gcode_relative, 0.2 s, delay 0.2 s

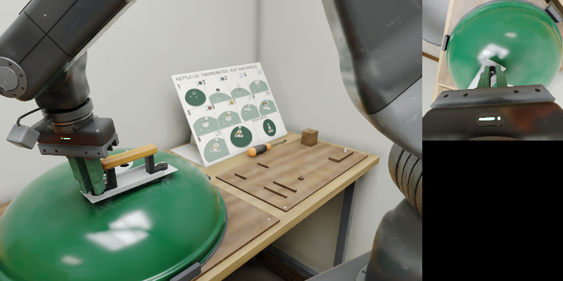R 428 345 154, 12 -10 -99, 60 80 -1, 14. Camera -78 359 410, 84 -40 -36, -44 -90 -2

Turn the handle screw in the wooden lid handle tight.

G91 G1 X2.1 Y1.8 Z-0.4 A0.0 B0.0 C-15.5 S0.0
